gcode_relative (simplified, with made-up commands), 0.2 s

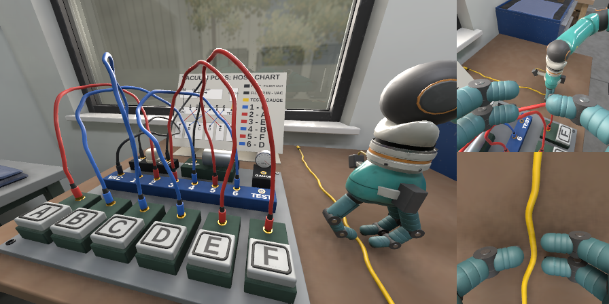R 386 -228 8, -2 0 -100, -13 -99 1, 14, tips 0 -16 129, 12 15 130, -12 15 130. L 429 54 378, 14 -90 -42, -99 -15 0, 22, tips 0 20 129, 12 -19 130, -12 -19 130. Base. Head 0 23. Camera 201 0 251, 92 0 -39, 0 -100 0

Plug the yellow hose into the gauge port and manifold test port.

T1 G91 G1 X0.1 Y0.0 Z-6.2 A0.0 B0.0 C0.0 S14.2
T2 G91 G1 X0.0 Y0.0 Z0.0 A0.0 B0.0 C0.0 S21.9
